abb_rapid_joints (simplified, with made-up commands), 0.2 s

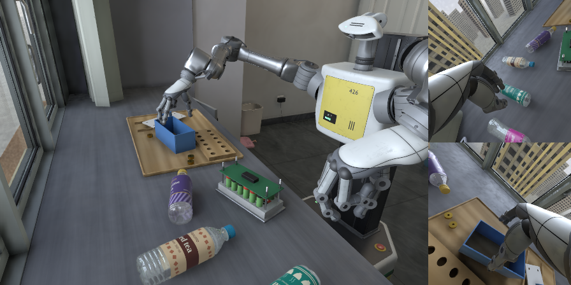R joints 92 75 -84 111 73 -60 58, 703 -283 127, 0 1 -100, 100 9 0, 104, tips 9 -10 133, 26 112 135, 7 111 136, -11 44 71. L joints 86 77 -59 70 106 -76 -15, 721 483 233, 0 0 -100, -87 50 0, 24, tips 15 -31 134, 26 -70 135, 7 -71 136, -11 -43 71. Torso joints 481. Base. Camera 1076 702 521, -43 -79 -43, -88 48 0
T_ROB_R: MoveAbsJ [91.5,75.1,-83.6,110.5,72.7,-59.7,58.4], v10, fine, tool0;
T_ROB_R: g_MoveTo 103.7;
T_ROB_R: Set_thumb [8.9,-9.6,132.8];
T_ROB_R: Set_index [25.7,111.5,135.1];
T_ROB_R: Set_middle [7.2,111.0,135.7];
T_ROB_R: Set_ring [-10.6,43.6,71.1];
T_ROB_L: MoveAbsJ [85.9,77.1,-58.7,70.3,105.8,-76.1,-14.7], v10, fine, tool0;
T_ROB_L: g_MoveTo 23.5;
T_ROB_L: Set_thumb [15.3,-30.7,134.3];
T_ROB_L: Set_index [25.6,-70.3,135.2];
T_ROB_L: Set_middle [6.9,-70.5,135.5];
T_ROB_L: Set_ring [-10.7,-43.0,70.9];
Set_torso [480.9];
Set_base [0.0,0.0,0.0];

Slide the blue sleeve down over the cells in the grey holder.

T_ROB_R: MoveAbsJ [90.3,76.9,-83.4,109.0,73.6,-58.3,55.1], v150, fine, tool0;
T_ROB_R: Set_thumb [9.0,-10.4,133.3];
T_ROB_R: Set_index [25.6,111.1,135.9];
T_ROB_R: Set_middle [7.1,111.1,135.7];
T_ROB_R: Set_ring [-10.6,43.9,70.8];
T_ROB_L: MoveAbsJ [86.0,77.0,-58.7,70.2,105.8,-76.1,-14.7], v10, fine, tool0;
T_ROB_L: g_MoveTo 23.4;
T_ROB_L: Set_thumb [15.1,-30.8,134.3];
T_ROB_L: Set_index [25.6,-69.9,135.2];
T_ROB_L: Set_middle [6.8,-70.5,135.6];
T_ROB_L: Set_ring [-10.7,-43.0,71.0];
Set_base [0.2,-0.1,0.0];
